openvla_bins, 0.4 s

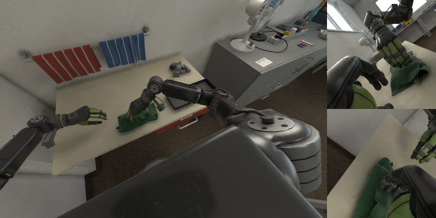R -127 50 604, -2 54 84, -91 34 -24, 61, tips 15 9 124, 21 85 125, 4 85 125, -13 85 122, -27 87 109. L -326 57 575, 56 21 80, -72 59 35, 31, tips 15 -24 124, 23 -70 126, 6 -70 125, -10 -40 66, -21 -39 60. Base. Head -26 57. Camera 1349, 0 -54 -84

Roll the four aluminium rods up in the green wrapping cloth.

128 128 128 128 128 128 144 128 132 128 128 123 128 128 123 128 128 123 128 128 124 128 128 128 128 128 128 128 83 128 128 128 128 128 128 128 128 128 128 128 128 128 128 128 128 128 128 128 128
